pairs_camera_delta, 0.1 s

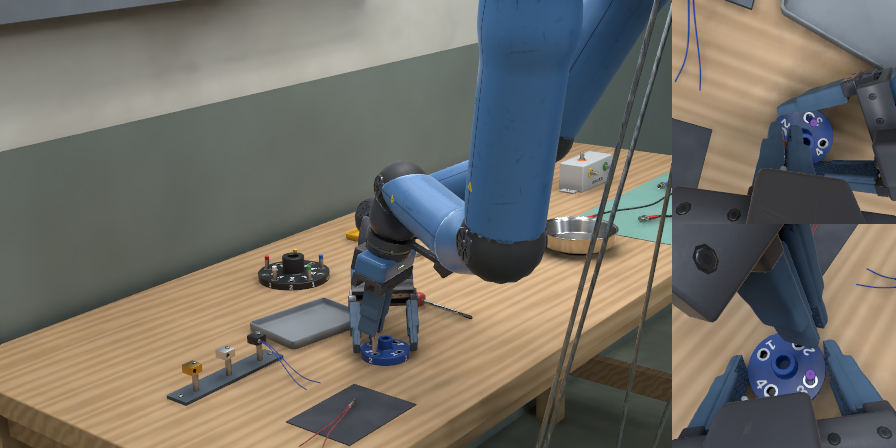R 74 177 1682, 3 83 -55, -100 4 1, 74. L 52 147 1651, -18 89 42, 54 -27 80, 7. Base. Camera 685, -3 -96 -29

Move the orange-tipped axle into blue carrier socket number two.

R: position x=+0 y=+4 z=+1 rotation rx=+0.5 ry=+0.1 rz=+0.0 grip=-14 | L: position x=+0 y=+2 z=+2 grip=-6 | base forward=+0 left=+0 turn_left=+0.0
